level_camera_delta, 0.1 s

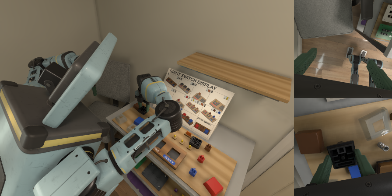R 5 590 666, 1 100 0, 78 -1 -63, 49. L -362 536 772, 0 100 0, 74 0 -67, 110. Base. Camera 658, 3 60 80, 100 -5 0

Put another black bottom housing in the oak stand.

R516483470499464500496 L500500500 B500500500
